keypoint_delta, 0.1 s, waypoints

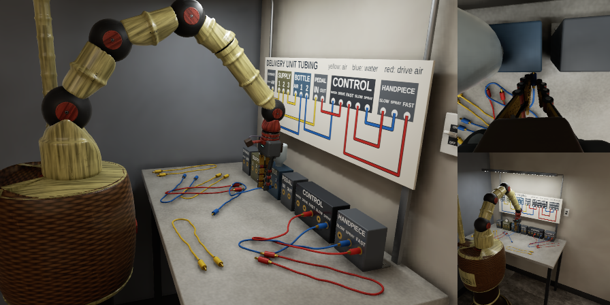R 141 453 1259, -5 99 9, 32 10 -94, 13. Base. Camera 516, 0 26 97, 100 -2 0

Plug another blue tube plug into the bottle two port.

R507498503503502489495499512 B500500500
